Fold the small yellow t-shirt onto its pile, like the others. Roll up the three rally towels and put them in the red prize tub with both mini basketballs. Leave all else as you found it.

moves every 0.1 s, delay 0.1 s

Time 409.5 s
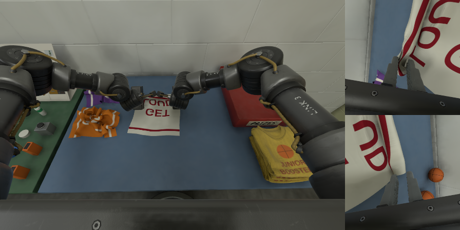C555 R503646389496568573499427568018e559563333 L457646388501568573503573432017e403559329 E500554

R499499500499500500500 L501499500499500500511
R498498500498500500500 L501499500498500500522
R498498501497500500500 L501499501497500500500
R498498501497500500500 L500500501497500500516
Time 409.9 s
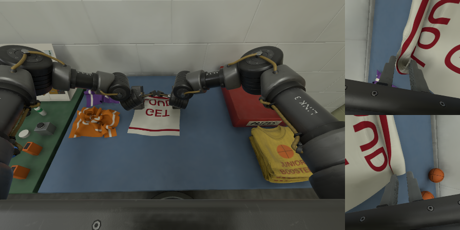C555 R503646389496569572499428569018e558562333 L457646388501569572503572431039e404559329 E500554

R498498501497500500500 L500500501498500500500
R497497501497500500500 L500499501498500500500
R496494501496500499500 L500495501496500500500
R495491501495501499500 L500490500494500501500
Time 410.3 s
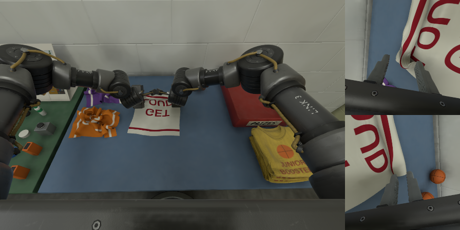C555 R502645390496572569499431572018e557561333 L457646389501572570503570428050e404558329 E500554

R494488501494501499500 L500487500493500501500
R494488500493500499500 L500486499493499501500
R494488501493500499500 L500486500493499502500
R494489501494500499500 L500487500494499502500
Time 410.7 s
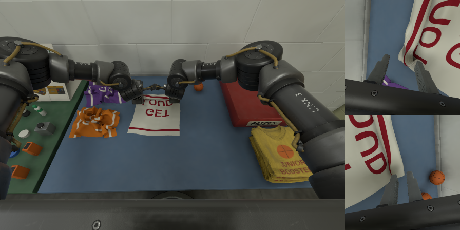C555 R499641390498578562498437578018e554557333 L457641389500578563502563422050e406553330 E500554

R496493501 L500491500496500501500
R499497500498500500500
hold
hold
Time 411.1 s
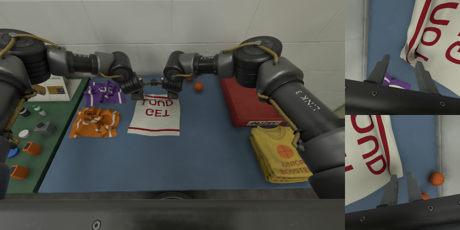C555 R498638390498581559498441581018e553556333 L457638389499581559502559419050e407550330 E500554

hold
B504500500
B516500500
B532500500
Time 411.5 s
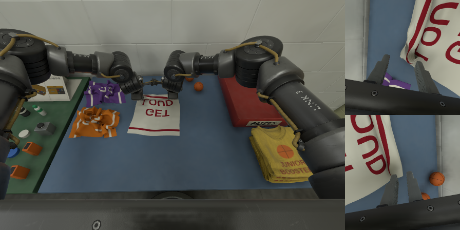C554 R498638391498581559498441581018e553556335 L457638389499581559502559419050e407551332 E500554

B542500500
B543500500
B534500499
B518500499
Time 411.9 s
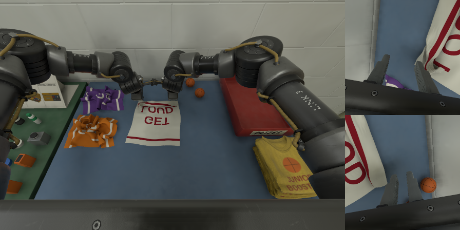C555 R498639390498581558498442581018e553556332 L457639388499581558502558419050e407550330 E500554

hold
R500494490
hold
hold
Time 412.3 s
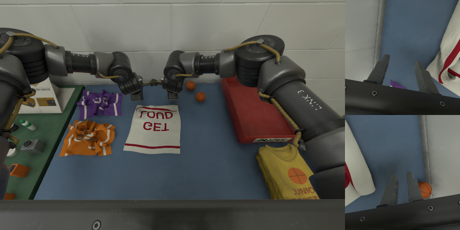C555 R498638388498581559498441581018e553555330 L457638386499581559501559419050e406550327 E500554

hold
hold
hold
hold
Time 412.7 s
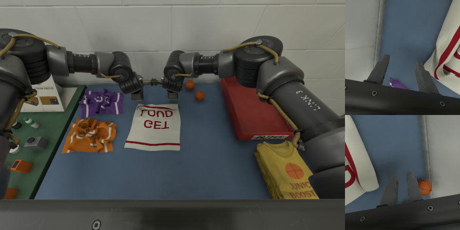C555 R498639390499581558498442581018e553556332 L457639388499581559502559419050e407550329 E500554

R499496495501500500500
R500497497
R500501501499500500495 L500501501499500500488
R501506503494500500500 L500506502494500500500
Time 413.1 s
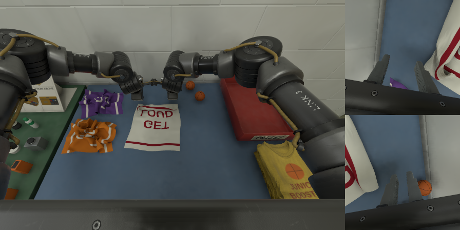C554 R498638390498581559498441581018e552556334 L457638389499581559502559419050e407551331 E500554

R500509500487500499492 L501509501487500500475
R500511498484500499500 L502511498483500500500
R499512497483500500500 L502512497483500499463
R500514497484500500500 L501514497484500499500
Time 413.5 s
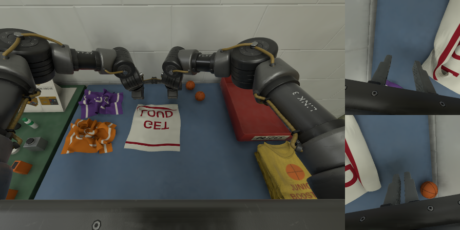C554 R498642390499590545498455589009e547558332 L457642389499590544501544410028e411551332 E500554

R500514497484500499491 L501515498485499500480
R500515496485500499500 L501515498486499500500
R500516495486500499500 L501515497486500500500
R501517494489500500500 L500515496488500500500
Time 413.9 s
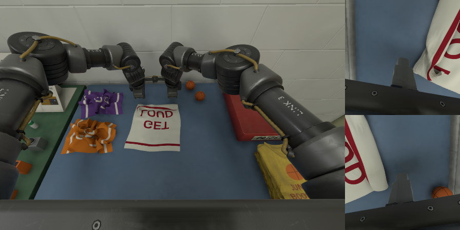C555 R498648389500597524498476597000e535562328 L458648388499597525503525403000e419555333 E500554

R500515495492501500500e460518482 L500514495491500500500
R501514497493501500500e466518482 L500514495492500500500
R498511496493500500500e476515486 L500514494493500500500
R500511493493499500500e492510494 L500514493493500500500
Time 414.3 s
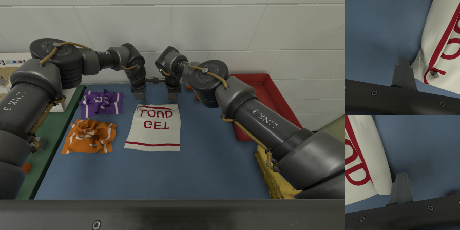C555 R498654387500599512498488599000e522569322 L458654386500599511502511401000e426559333 E500554

R502510491494500500500e502503500 L501511492495500500500
R502507491e508496504 L501506491497500500500
R501503492e510491507 L500501491
R500500492 L499499492
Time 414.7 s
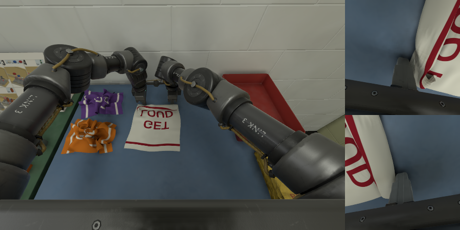C555 R498657383499600505498495600000e523569323 L458657382500600505502505400000e427561333 E500554

R500498492 L500499493
R500498493 L500498494
R501497494 L501496495
R501495495 L500495495
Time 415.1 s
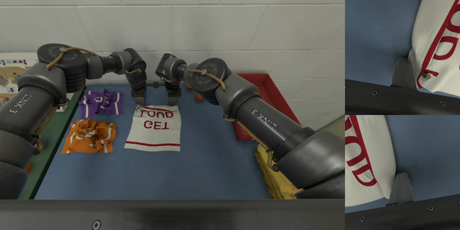C555 R498657381499600505498495600000e528565326 L458657380500600505502505400000e424560333 E500554

R500494495 L500495494
R500495494 L500495494
R500495494 L500495494
R500495494 L500494494
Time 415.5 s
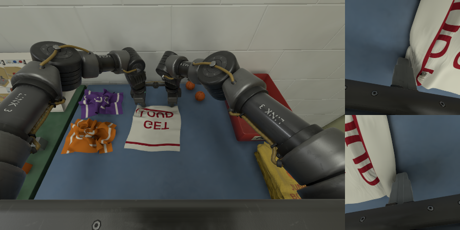C555 R498655379500600506498494600000e532561328 L458655378500600505502505400000e422558333 E500554

R501496493 L501495493
R501496491 L501495492
R501496490e511498504 L500496490
R500497490e510498504 L500497489
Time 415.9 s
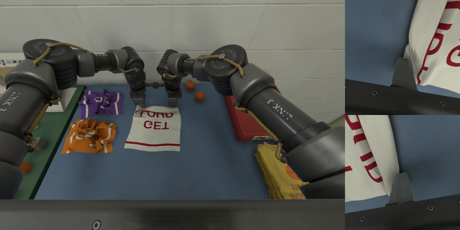C555 R498653376500600506498494600000e537559329 L458653375500600506502506400000e419557333 E500554

R500498491e508499503 L500499491
Re505499502 L500500495
hold
hold
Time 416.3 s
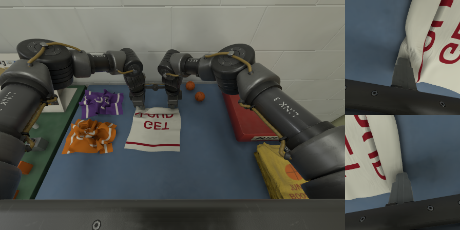C554 R498654373500600506498494600000e539560330 L458653372500600506502506400000e417557332 E500554

hold
hold
hold
R500500495 L500500495
R500500490 L500500490
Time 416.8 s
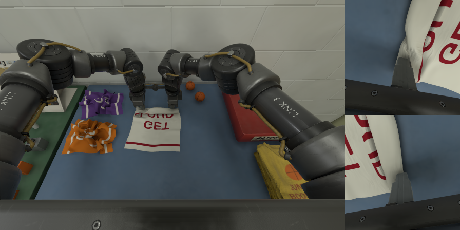C555 R498654373499600505498495600000e539560330 L458653372500600505502505400000e417557332 E500554

R501500487 L500500487
R501500487 L501499487
R500499487 L501499487
R501499487 L501500487
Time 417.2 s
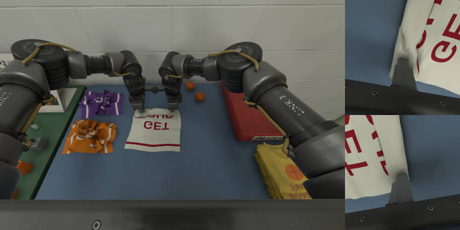C555 R498654367499600506498494600000e544559331 L458653367500600505502506400000e414557332 E500554

R501500488 L500500488
R500500487 L500501488
R500500488 L500500487
R501500487 L501501487
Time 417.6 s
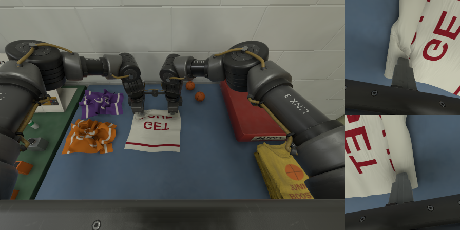C555 R498654363500600506498494600000e547559332 L458653362500600505502505400000e411557331 E500554

R500501487 L501500487
R500501488 L501500488
R500500493 L500500492
R501500497
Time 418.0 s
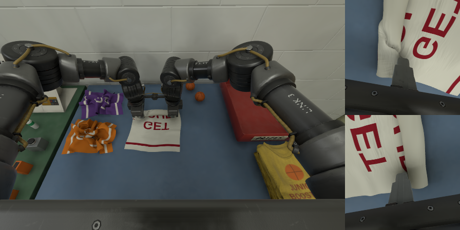C555 R498654358499600506498494600000e549559332 L459654357500600505502506400000e410557331 E500554

hold
hold
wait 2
R500492500 L500492500
R500485500 L500485501
